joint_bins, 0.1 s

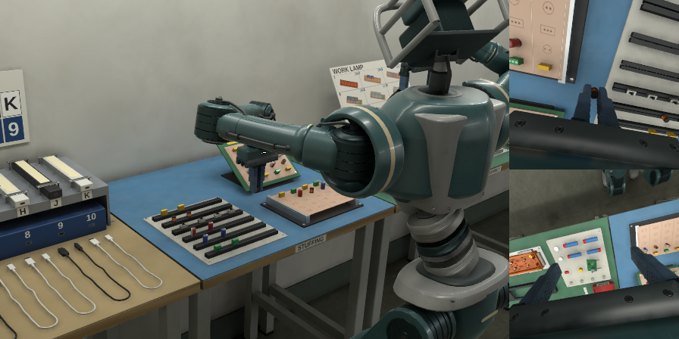R joints 127 76 -91 120 -63 115 -130, 311 -332 309, 0 0 -100, 0 100 0, 110. L joints 93 25 -103 88 -87 79 -117, 491 91 70, 0 0 -100, 0 100 0, 11. Torso joints 358. Base. Camera -688 1099 732, 71 -60 -37, -64 -77 3

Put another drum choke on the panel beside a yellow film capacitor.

130 126 130 124 131 131 128 255 135 118 123 129 135 125 138 22 122 128 128 128
